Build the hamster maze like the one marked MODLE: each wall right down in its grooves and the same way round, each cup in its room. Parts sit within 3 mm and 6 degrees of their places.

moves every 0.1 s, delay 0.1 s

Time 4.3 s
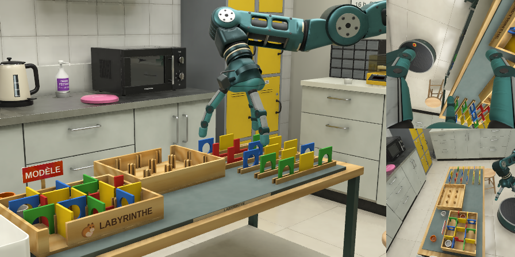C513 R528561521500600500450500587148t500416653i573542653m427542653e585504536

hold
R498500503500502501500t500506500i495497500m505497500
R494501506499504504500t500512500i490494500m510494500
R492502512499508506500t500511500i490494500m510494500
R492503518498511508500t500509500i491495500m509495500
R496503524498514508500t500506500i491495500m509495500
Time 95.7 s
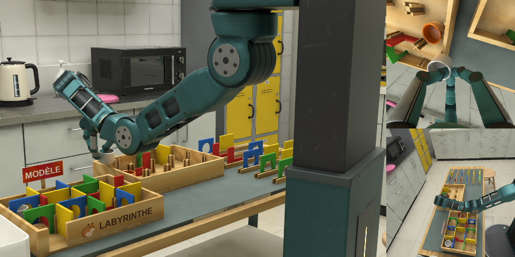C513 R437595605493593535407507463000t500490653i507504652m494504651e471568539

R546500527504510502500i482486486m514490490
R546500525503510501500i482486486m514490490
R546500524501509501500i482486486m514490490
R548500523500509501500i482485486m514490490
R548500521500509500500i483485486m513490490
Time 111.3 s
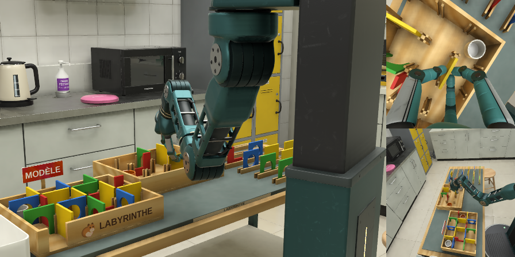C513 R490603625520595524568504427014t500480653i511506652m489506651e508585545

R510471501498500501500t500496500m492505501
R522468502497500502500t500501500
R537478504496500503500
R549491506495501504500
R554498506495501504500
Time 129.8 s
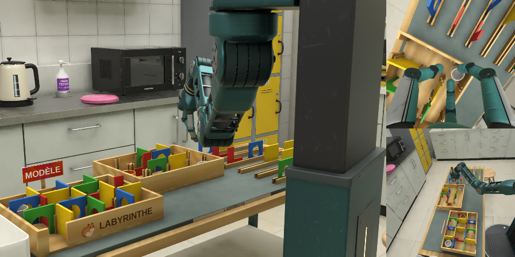C513 R512590643517596521566504425034t500475653i522513652m479512652e520570562

R552500504502500496500
R552500504503500496500
R552500504503501495500
R552500504503501495500
R552500504503500496500
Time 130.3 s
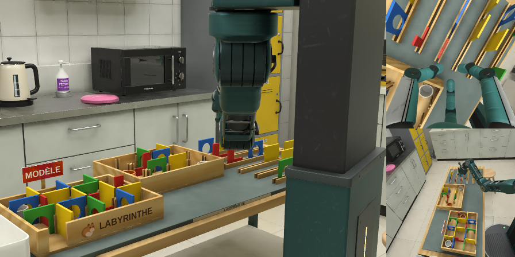C513 R537590645524594524566503425034t500475653i522513652m479512652e530570562

R552500503502500496500
R552499504502500496500
R552500504503500496500
R550502503503500495500
R544509503502500496500
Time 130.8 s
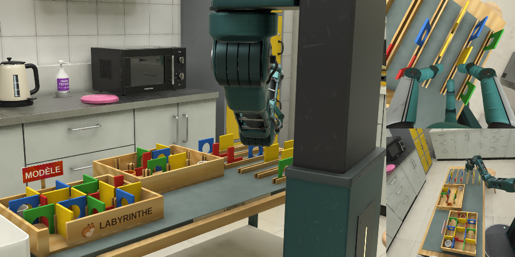C513 R568590648532590529566501425034t500475653i522513652m479512652e546567561

R535517502502500497500
R521520501
R509519501
R502512500
R499505499500500499500
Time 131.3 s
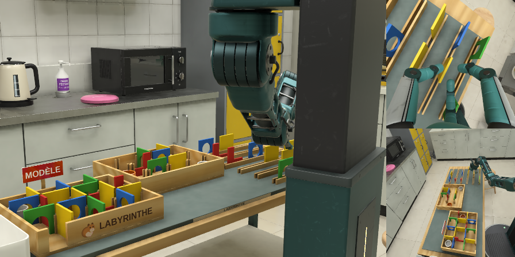C513 R582598649535588531566500425034t500475653i522513652m479512652e550567559

R499500500
hold
R500500501t500503500i498499501m501499501
R499505502t500506500i497498501m503498501
R499510503500501500500i496498500m504498500
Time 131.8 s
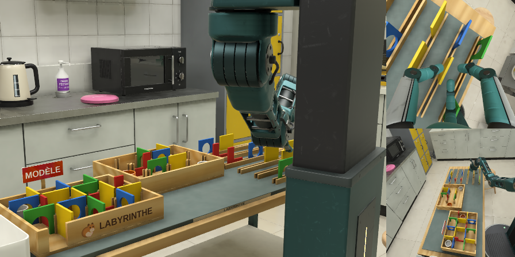C513 R581599649535588531566500425032t500476653i521512653m479512652e550568559

R499513502t500506500i495497500m505497500
R500511501t500506500i495497500m505497500
R500509500t500506500i495497500m504497500
R500506500t500506500i495497500m505497500
Rt500506500i495497500m505497500
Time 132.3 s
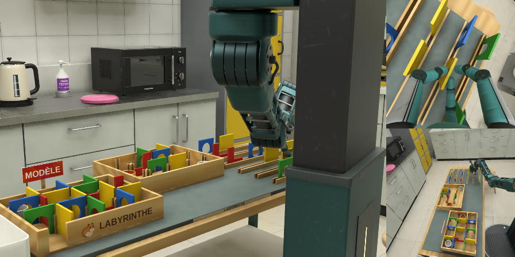C513 R581605650536588531566500424017t500485653i515509653m485509653e549568559

Rt500501500i495497500m505497500
Ri499500499m506497499
Rm506496499
Rm506496499
Rt500506497i495497498m505497497
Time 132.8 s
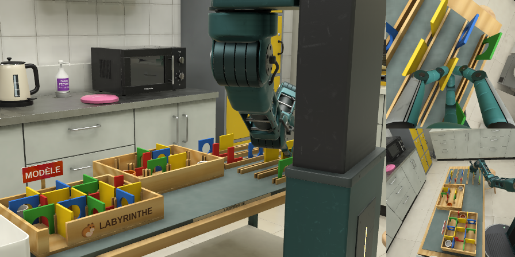C513 R581605650536588531566500424010t500486654i512507653m490506653e549569559

Rt500512494i487493494m511493492
Rt500517491i481489489m518489486
Rt500519490i483490489m520489486
R500498500i484491489
R500489500m517490488
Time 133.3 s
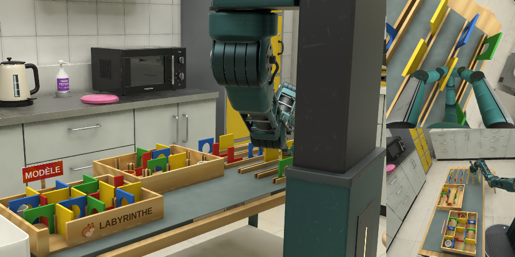C513 R581605650536588531566500425002t500487653i506504650m494504651e549569559

R500478500
R500465500
R498458499
R486457496
R472463492500500501500
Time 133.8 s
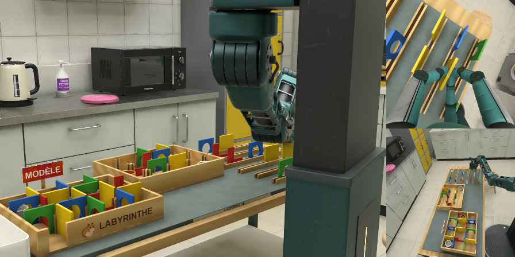C513 R581592650536588531566500425002t500487653i506504650m494504651e550565561

R459478489
R451492487
R447500486500499500500
R446501486
R447501486
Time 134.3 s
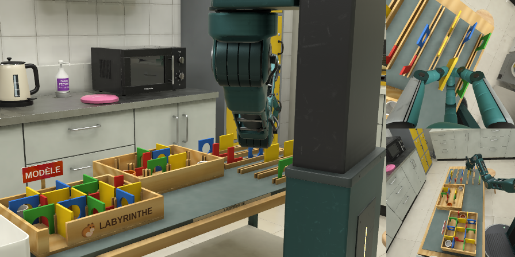C513 R559582644535588532566501425002t500487653i506504650m494504651e539570560

R447500486
R447500486
R447500486500500501500
R447500485
R447500486
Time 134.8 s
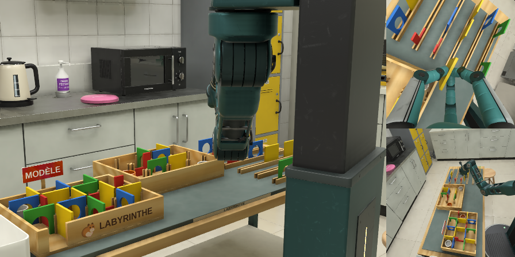C513 R531582636534588532566501425002t500487653i506504650m494504651e523577557

R447500486500499500500
R447500486
R447500486
R447500486
R447500486
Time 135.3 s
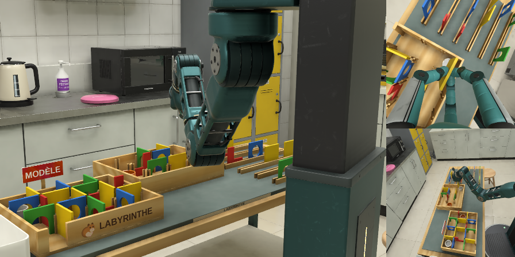C513 R502582629534588533567502426002t500487653i506504650m494504651e507579552

R447499486501500501500
R447499486
R447500485
R446500486500499500500
R447500486
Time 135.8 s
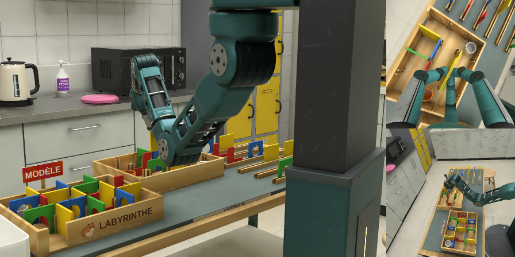C513 R471582620533588533567503426002t500487653i506504650m494504651e488576546

R452501487500499501500
R458503489
R467504491
R477504494
R488503497
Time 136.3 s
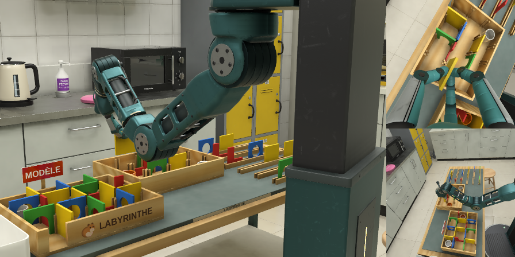C513 R449583614533588534568503427002t500487653i506504650m494504651e478572543

hold
hold
hold
hold
R501506498501499500500
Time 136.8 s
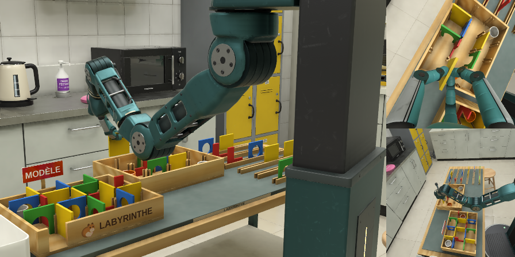C513 R446584614532588534568503427002t500487653i506504650m494504651e477571542

R502511496502499500500
R501515497501499500500
R500516500
R501518500
R500518500
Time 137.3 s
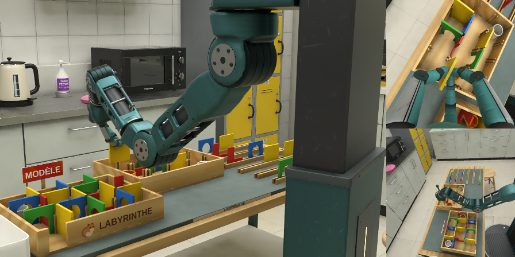C513 R447589613532588536569504428002t500487653i506504650m494504651e479575540

R500518500
R500518500
R500518500
R500517500
R500513500
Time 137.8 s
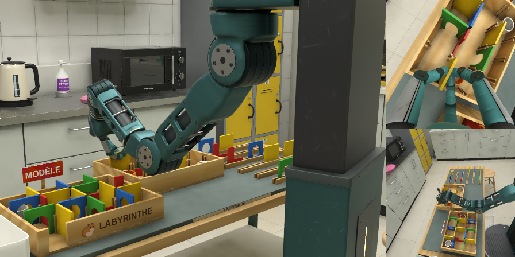C513 R447600613532588535569504427002t500487653i506504650m494504651e482579537

R501509500
R500504500
R500501500
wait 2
R500500500t500510495i492495495m509495494
R500501500t500501500i499500500m501500500
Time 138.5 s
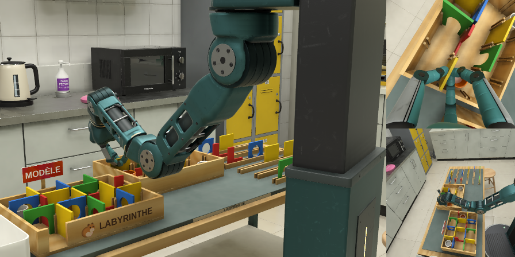C513 R447603613532588536569504428002t500486653i506504650m494504651e483580536

Rt500499500i501500500m499500500
Rt500499500i501501500m499501500
R500500500t500499499i502501499m498501499
R500498500t500498499i502501499m498501499
R500490500t500492499i509505501m490506500
R499480500t500489499i513507502m487508501
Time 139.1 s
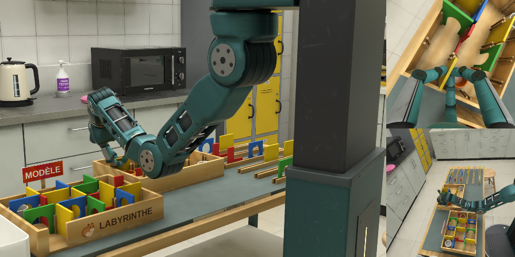C513 R447603613532588535569504428009t500482653i509505650m491505651e482580536

R495470497500499500500t500493499
R490464492500497500500t500498500
R482467487500496500500i503502501
R477476483500494500500
R478484484500495500500
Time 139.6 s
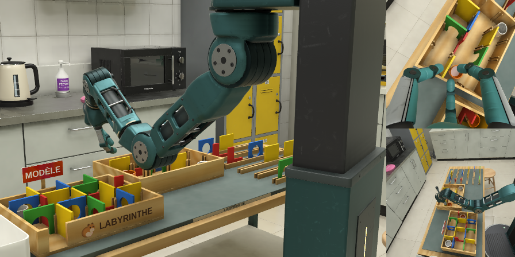C513 R443588610530588537571505430033t500474653i521512652m479512652e477575538

R483490488500496500500
R491495493
hold
hold
hold
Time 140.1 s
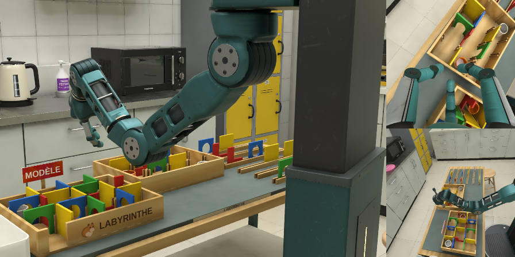C513 R435584604528588539575505435034t500475653i522512653m478512652e473573536

B498500503
B491500513
B480500528
R501498498 B469499544
B461498557
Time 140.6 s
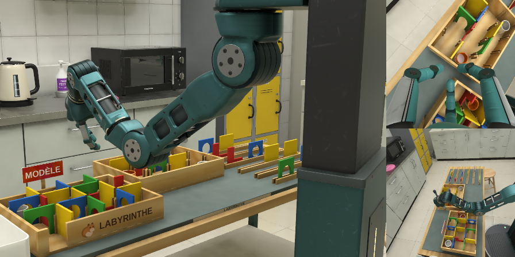C513 R433584597526588540579504438034t500475653i522512653m478512652e475573532

R501498497500499500500 B455497566
R500499498 B450497571
R500500500 B448496573
B448496574
B450497570
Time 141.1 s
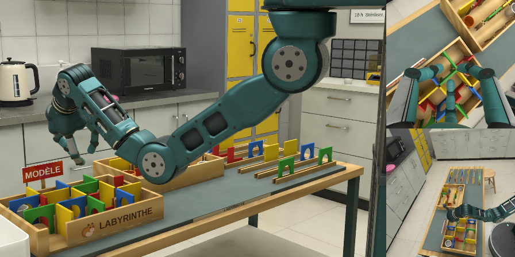C513 R431583548514588546593504464034t500475653i522512653m478512652e489572497

B454497563
B460498556
B469498544
R499502502 B479499529
B489499514
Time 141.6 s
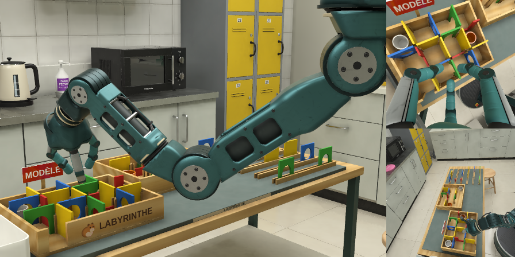C513 R438583517505588548598505482034t500475653i522512653m478513652e505573477

R498502503 B497499501
B501499492
B501499484
B500499476
B500499468
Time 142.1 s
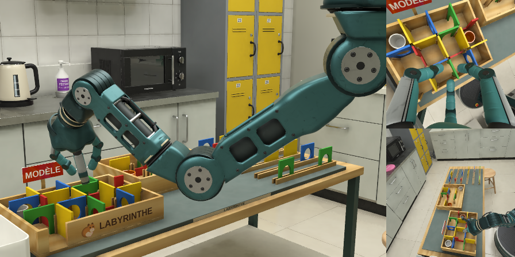C513 R440584523507588547598504478034t500475653i522512653m478513652e506573481

R501499501 B500499460
R500500502500501500500 B500499453
B500499446
B500499440
B499499435
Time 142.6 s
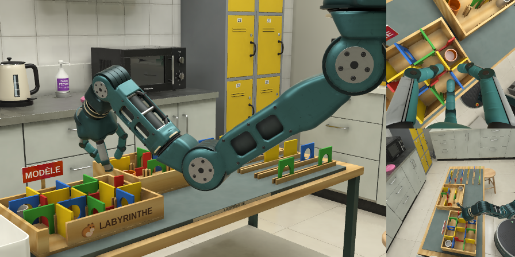C513 R454584550516588545592504460034t500475653i522512653m478513652e510572496

B499499431
R501500500 B500499426
B500499422
B500499420
B499499418
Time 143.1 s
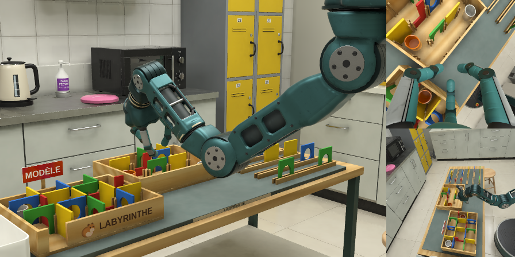C513 R483584585527588539577504436034t500475653i522512653m478513652e522572518

R501499500 B499499416
B499499415
B500499415
B499499417
B499499419
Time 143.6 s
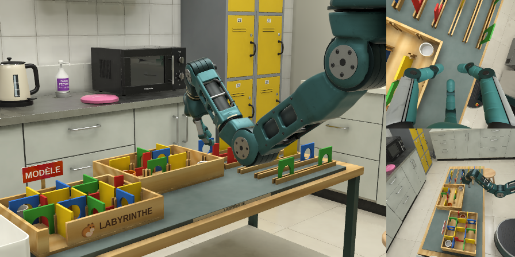C513 R521584611537588530556504417034t500475653i522512653m478513652e538572534

B499499422
B499499425
B499499429
B499499434
B499499440
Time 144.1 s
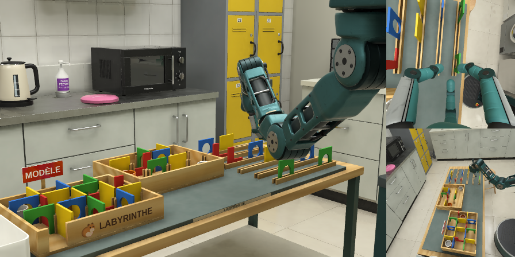C513 R564584625544588518531504405034t500475653i522512653m478513652e559572546

R499500500 B499499446
B500499453
B500499460
R499500500 B499499468
B499499475
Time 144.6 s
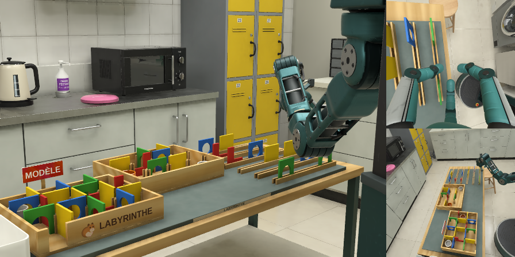C513 R595584627547588509512504401034t500475653i522512653m478513652e577572551

B499499482
R499500499 B499499490
R498500500 B503499500
B514499510
B529499524
